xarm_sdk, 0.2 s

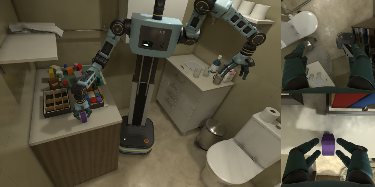R 393 -421 55, 0 0 -100, -47 88 0, 41, tips 19 -29 130, 19 28 130, -19 28 131, -19 -29 130. L 326 465 459, 0 0 -100, 0 -100 0, 112, tips 19 66 131, 19 -66 131, -19 -66 131, -19 66 131. Base. Camera 1070 -127 863, -77 8 -64, -1 99 13
right.set_servo_cartesian([393.1, -420.7, 55.2, -179.7, 0.0, -151.9])
right.set_gripper_position(315)
right.move_thumb(18.6, -29.2, 130.4)
right.move_index(18.6, 28.4, 130.4)
right.move_middle(-18.6, 28.4, 130.8)
right.move_ring(-18.6, -28.6, 130.5)
left.set_servo_cartesian([326.5, 465.1, 458.7, 180.0, 0.1, 0.0])
left.set_gripper_position(850)
left.move_thumb(18.6, 66.1, 131.1)
left.move_index(18.6, -66.1, 131.0)
left.move_middle(-18.6, -66.1, 131.0)
left.move_ring(-18.6, 66.1, 131.0)
base.move(0.0, 0.0, 0.0)

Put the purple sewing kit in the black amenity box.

right.set_servo_cartesian([393.1, -421.1, 55.6, -179.8, 0.0, -151.9])
right.set_gripper_position(336)
right.move_thumb(18.6, -29.9, 130.9)
right.move_index(18.6, 30.5, 130.7)
right.move_middle(-18.6, 29.6, 131.0)
right.move_ring(-18.6, -30.6, 131.5)
left.set_servo_cartesian([326.4, 465.3, 458.7, 180.0, 0.1, 0.0])
